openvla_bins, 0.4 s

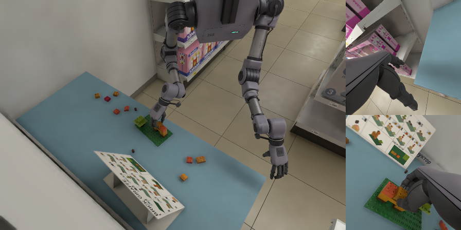R -81 53 1269, 1 63 77, -71 55 -44, 26, tips 14 27 124, 22 67 125, 5 67 125, -12 43 56, -28 40 51. L 478 253 1072, 4 61 79, -14 -78 61, 96, tips 15 12 123, 26 -105 124, 5 -106 125, -16 -106 122, -40 -102 103. Base. Camera 1121, -4 -61 -79

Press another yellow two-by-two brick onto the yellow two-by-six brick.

128 131 130 128 129 127 28 128 128 128 128 128 128 128 128 128 128 128 128 128 128 128 128 128 128 128 128 128 255 128 128 128 128 128 128 128 128 128 128 128 128 128 128 128 128 128 128
